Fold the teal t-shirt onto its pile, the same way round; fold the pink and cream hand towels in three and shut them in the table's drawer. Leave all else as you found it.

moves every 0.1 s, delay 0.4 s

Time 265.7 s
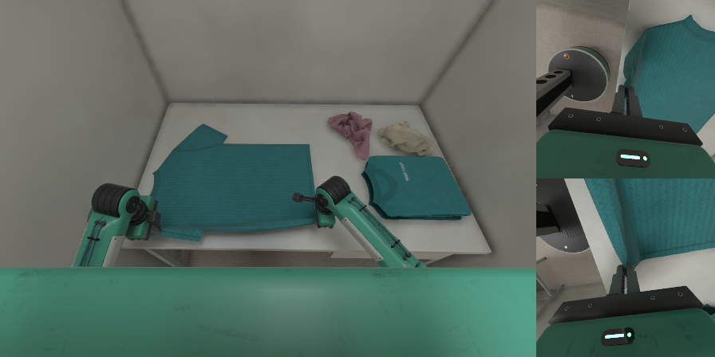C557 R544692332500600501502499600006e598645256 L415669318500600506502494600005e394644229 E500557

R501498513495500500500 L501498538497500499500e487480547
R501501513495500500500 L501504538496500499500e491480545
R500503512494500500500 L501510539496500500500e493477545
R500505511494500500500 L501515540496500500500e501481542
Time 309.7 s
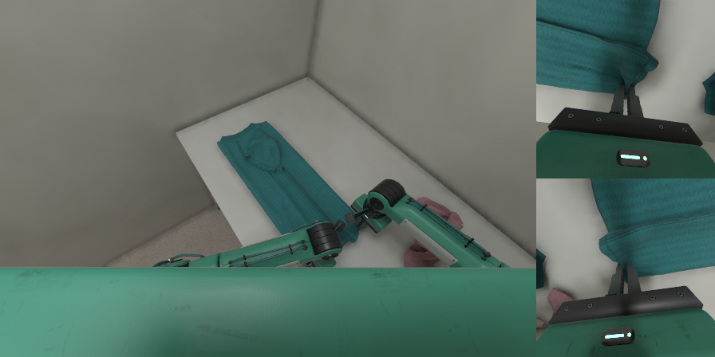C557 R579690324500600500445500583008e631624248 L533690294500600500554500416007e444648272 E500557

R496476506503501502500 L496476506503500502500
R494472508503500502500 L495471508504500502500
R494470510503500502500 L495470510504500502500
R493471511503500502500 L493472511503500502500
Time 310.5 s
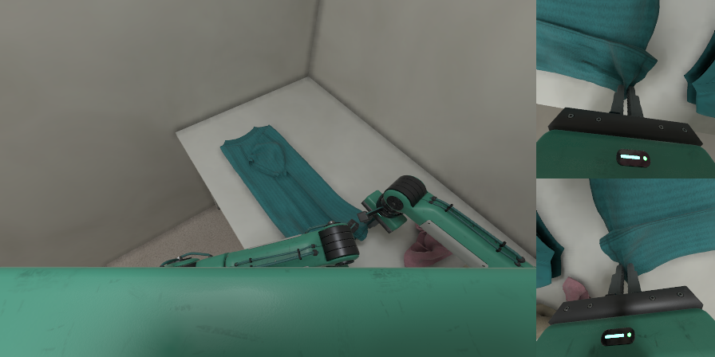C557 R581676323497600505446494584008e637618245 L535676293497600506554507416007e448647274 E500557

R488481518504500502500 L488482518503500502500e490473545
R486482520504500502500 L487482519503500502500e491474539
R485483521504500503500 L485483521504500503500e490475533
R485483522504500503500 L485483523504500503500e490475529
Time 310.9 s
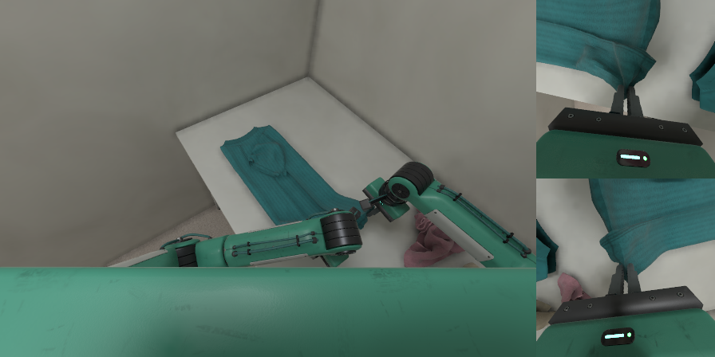C557 R577666329493599511446487583008e637618249 L531666299493599511554513417007e447641287 E500557

R484484524505500502500 L484484524504500502500e487472531
R484487523504500502500 L484487523503500502500e486470531
R489492514 L489492515502499502500e492479519
R495496505501500501500 Le497492507
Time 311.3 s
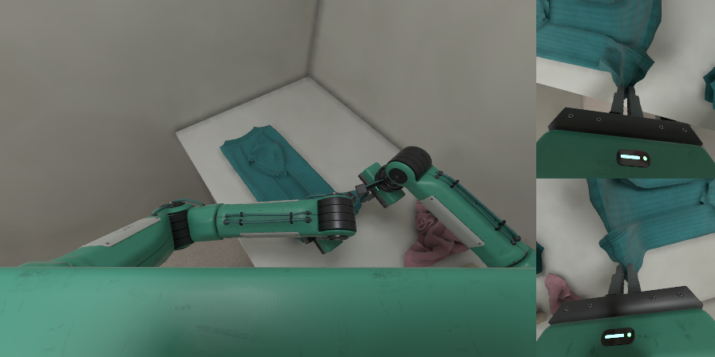C557 R572658338489598517446480582008e634620256 L526658307489598517553520418007e443630304 E500557

hold
R500499497501500500500
hold
R499499500
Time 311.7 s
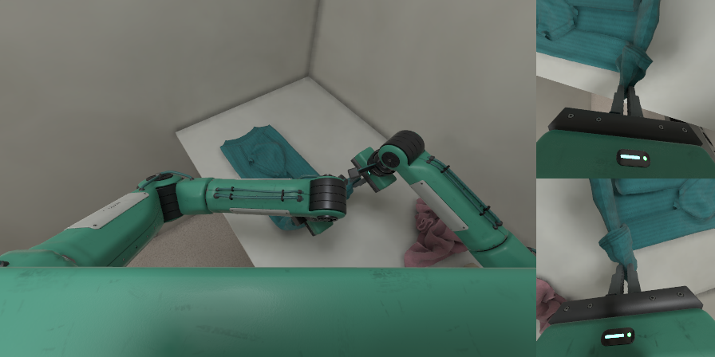C557 R567653346486597521447475581008e629623263 L521653317486597521553525419007e438619315 E500557

R499499500
L498499500
R498499499 L498499499
hold
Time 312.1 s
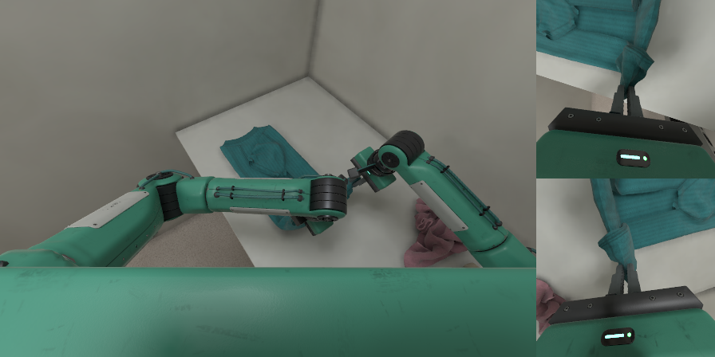C557 R566653347486597522447474581008e629623263 L521653317485597522553526419007e438619316 E500557

hold
hold
hold
hold
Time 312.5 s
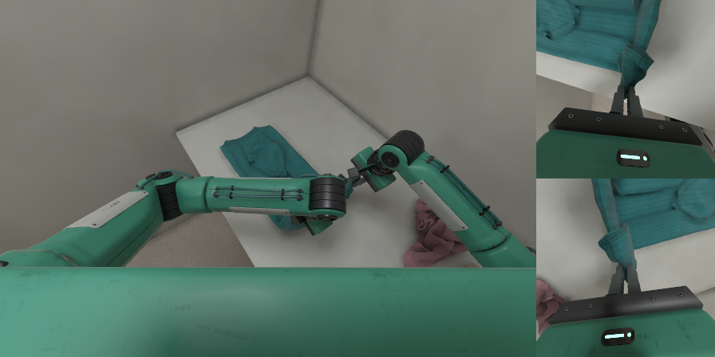C557 R566653347486597522447474581008e629623263 L520653317486597521553526419007e438619316 E500557

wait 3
B502501500
B508505500
L498500500 B518512500
B527518500
L496501503500500499500 B535523500
B542527500
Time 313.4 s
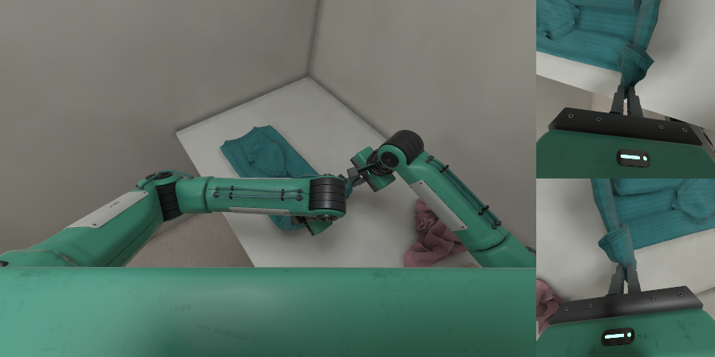C557 R566653347486597522447474581008e628623264 L520653317485597522553526419007e438619316 E500557

B548531499
B552534499
B555536500
B555536500
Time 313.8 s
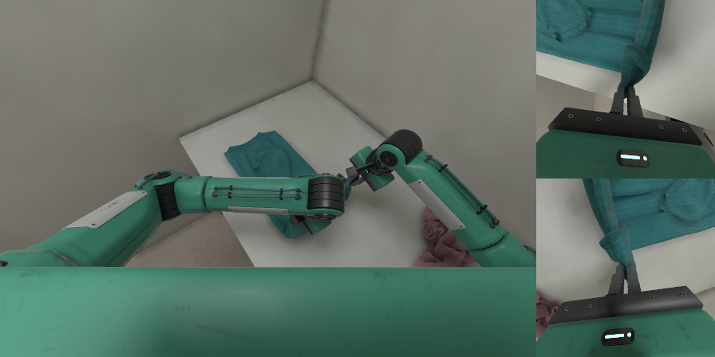C557 R566653348486597522447474581008e628623265 L520653318486597522553526419007e437619316 E500557

B555536500
B553534499
B550532499
B544529500
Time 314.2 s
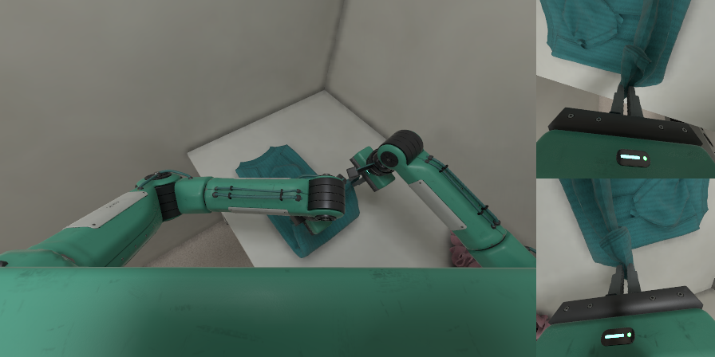C557 R566653347486597522447474581008e626623267 L520653317486597522553526419007e435619319 E500557

B537525500
B529519500
B522514500
B512508500
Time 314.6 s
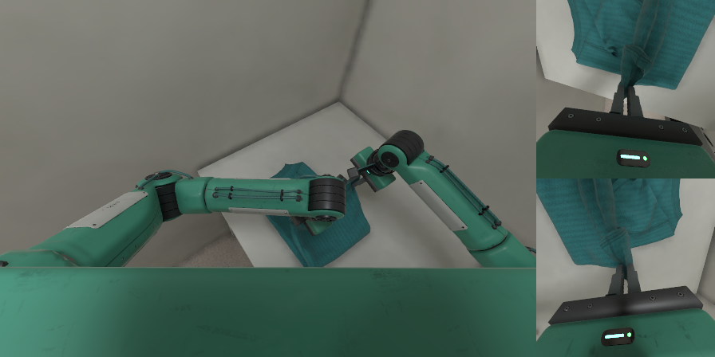C557 R566653347486597522447474581008e629623263 L520653317486597522553526419007e438619315 E500557

hold
hold
B500500500
hold
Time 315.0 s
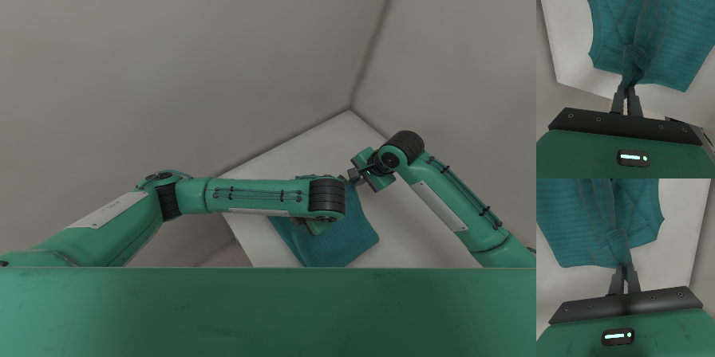C557 R567653346486597522447474581008e630623262 L521653316486597522553526419007e438619314 E500557

hold
hold
hold
hold
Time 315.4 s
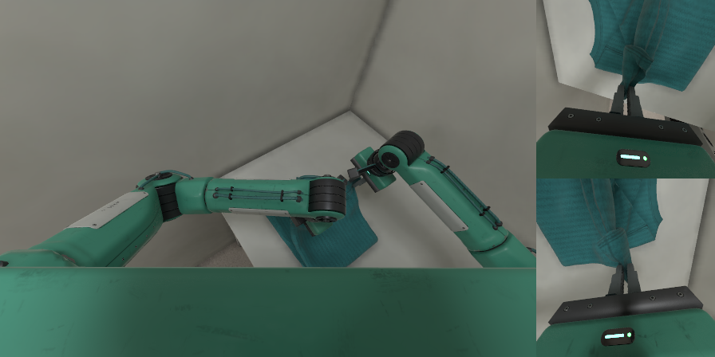C557 R566653347486597522447474581008e628623264 L520653317486597522553526419007e437619316 E500557

hold
hold
R498501501 L498501501
R493508506497500498500 L493508507497500498500e487491507
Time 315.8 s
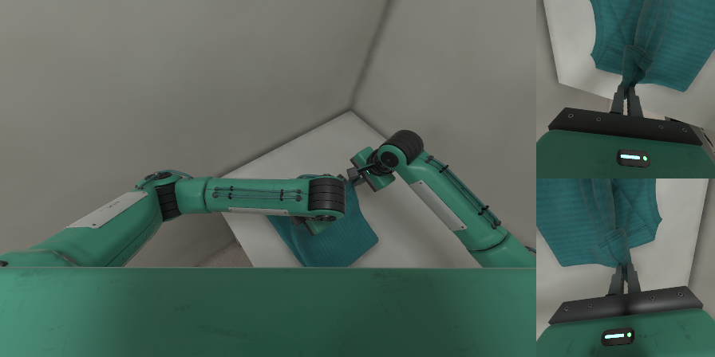C557 R566653347486597522447474581008e629623263 L520653317486597522553526419007e438619315 E500557

R488515512494500496500 L487516512494500496500e475482514
R484519516493500495500 L484519516493500495500e472482513
R485520516493500495500 L485520515493500495500e474492504
R487518513494500495500 L487518513493500495500
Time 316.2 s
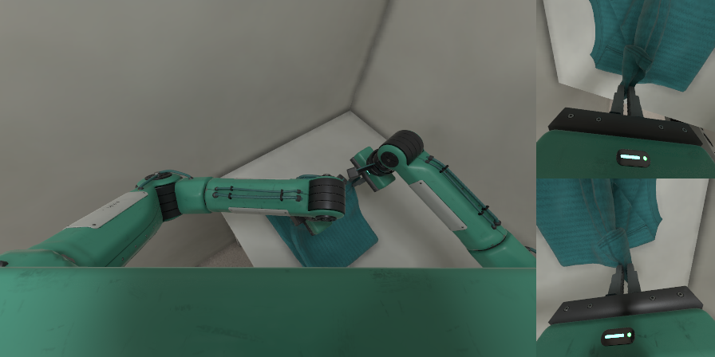C557 R566653347486597522447474581008e628623264 L520654317486597522553526419007e437619316 E500557

R489517511494500495500 L489518511493500495500
R490517510493500496500 L490517510493500495500
R491518510493500495500 L490518510493500495500
R492517510494500495500 L491517510493500495500
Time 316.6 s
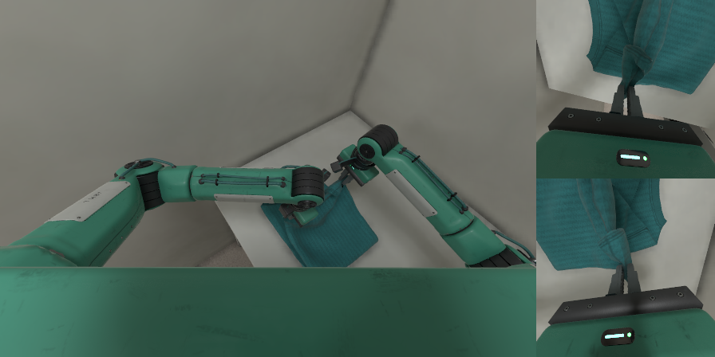C557 R561661353492599512446486583008e620627274 L515661323492599512554514417007e427613319 E500557

R492516509494500495500 L492517509493500495500e491509490
R492516507493500496500 L492517507493500496500e492510489
R493515507493500496500 L493516507494500496500
R494515507494500495500 L494516506494500495500
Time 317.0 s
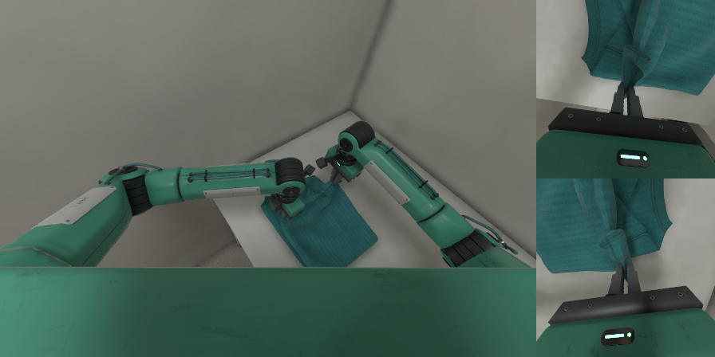C557 R557670359499600501445499584008e611628283 L511670329499600501555501416007e419615317 E500557

R494515506494500495500 L494515507494500495500
R495515506493500495500 L495515506493500495500
R496515505493500495500 L496515505493500495500
R496513504494500495500 L496515503494500496500
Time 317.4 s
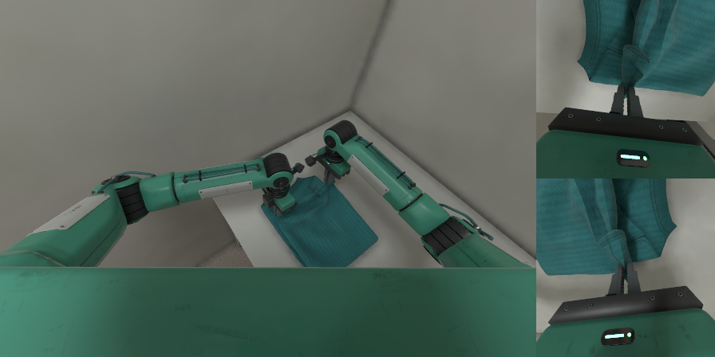C557 R554677363506599490446511583008e603628291 L508678333506599490554489417007e415619312 E500557

R497512502494500496500 L497513502494500496500
R498507501 L498507501
R499502499499500499500 L499502500499499499500
hold
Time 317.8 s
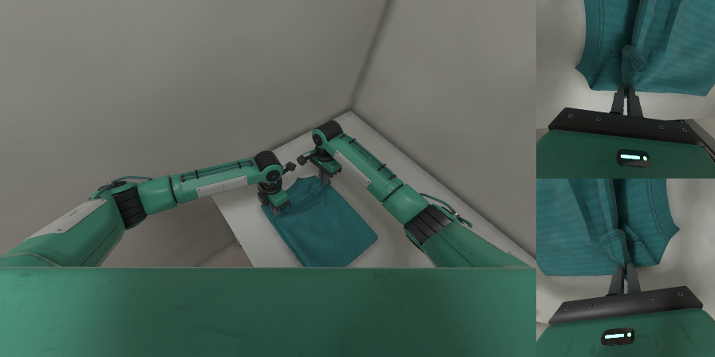C557 R552685366513597480447524581007e594627297 L506685336513597480553476419007e414621310 E500557

R500498499
hold
hold
L501499499
